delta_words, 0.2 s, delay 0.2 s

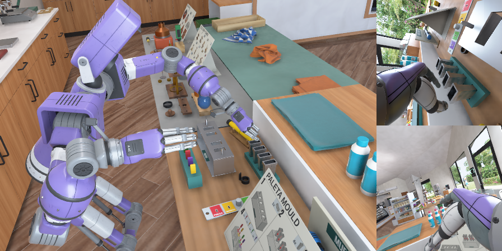R -75 445 667, 57 43 70, 81 -42 -40, 96, tips 15 -12 123, 21 106 124, 4 106 125, -13 107 122. L 225 795 1161, 62 77 15, -23 0 97, 24, tips 15 -20 125, 15 -73 125, 6 -44 75, -10 -40 66. Base. Camera 926, -4 53 85, 100 8 0

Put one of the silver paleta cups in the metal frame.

R right 0 L left 1 down 9 tipaway 1 tipright 2 close 1t500500500i500499500m500500500r500500500 B500500500
